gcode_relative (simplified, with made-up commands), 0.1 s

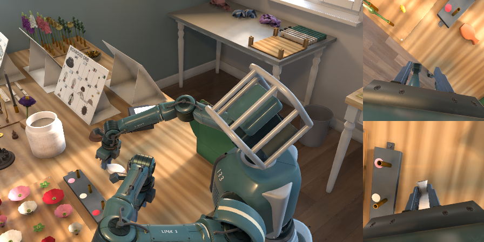R 667 -146 54, 27 -3 -96, -12 -99 -1, 21. L 367 130 180, 14 0 -99, 0 -100 0, 56. Base. Camera -58 843 1109, 30 -76 -57, -93 -36 0

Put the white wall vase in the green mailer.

T1 G91 G1 X0.1 Y0.4 Z23.2 A0.0 B0.0 C0.0 S11.7
